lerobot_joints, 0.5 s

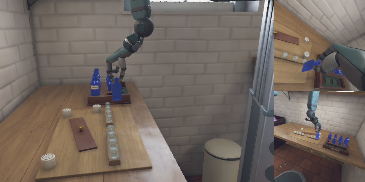R joints 3 70 119 -46 -6, 487 -8 949, 1 -6 -100, 100 4 1, 5, tips 15 32 125, 15 62 126, 7 44 72. Torso joints 947. Camera 145 840 1159, 28 -92 -28, -96 -29 0
{"j1.pos": 2.6, "j2.pos": 69.7, "j3.pos": 119.3, "j4.pos": -46.5, "j5.pos": -5.9, "grip.pos": 6, "thumb_x.pos": 14.8, "thumb_y.pos": 32.2, "thumb_z.pos": 124.6, "index_x.pos": 15.3, "index_y.pos": 61.6, "index_z.pos": 125.6, "middle_x.pos": 6.7, "middle_y.pos": 43.8, "middle_z.pos": 72.3, "t1.pos": 946.9}

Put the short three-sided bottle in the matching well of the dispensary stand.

{"j1.pos": 13.0, "j2.pos": 68.4, "j3.pos": 110.6, "j4.pos": -36.2, "j5.pos": 6.3, "grip.pos": 3, "thumb_x.pos": 14.8, "thumb_y.pos": 34.4, "thumb_z.pos": 124.8, "index_x.pos": 15.2, "index_y.pos": 59.7, "index_z.pos": 125.1, "middle_x.pos": 6.6, "middle_y.pos": 43.7, "middle_z.pos": 72.1, "t1.pos": 947.0}
